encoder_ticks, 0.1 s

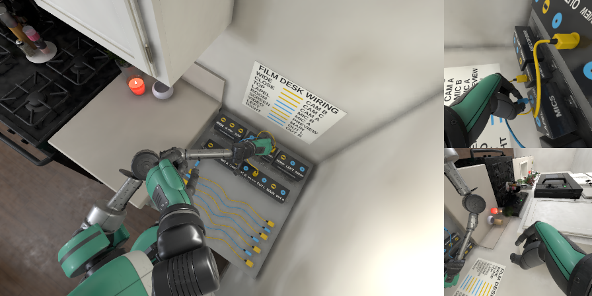R joints 152 -3 -50 44 102 -87 -53, 406 134 583, 70 25 -67, -32 95 1, 10, tips 15 29 125, 15 65 125, 6 44 74, -10 40 66, -21 39 60. L joints 121 21 -122 61 70 -28 -6, 809 152 98, 62 44 -65, -60 80 -3, 1, tips 17 -35 124, 17 -57 126, 7 -45 62, -10 -43 55, -22 -42 51. Torso joints 169. Base. Camera 355 17 1028, 29 22 -93, 77 -63 8
3772,2010,1481,2548,3212,1057,1445,10,15,29,125,15,65,125,6,44,74,-10,40,66,-21,39,60,3422,2292,661,2743,2849,1734,1984,1,17,-35,124,17,-57,126,7,-45,62,-10,-43,55,-22,-42,51,169,0,0,2048

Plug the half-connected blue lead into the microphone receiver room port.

3772,2009,1481,2546,3212,1057,1444,10,15,29,125,14,64,125,6,44,73,-10,40,66,-21,39,60,3421,2292,661,2742,2851,1734,1983,0,18,-54,117,20,-36,117,7,-45,63,-10,-43,56,-22,-42,51,169,0,0,2048
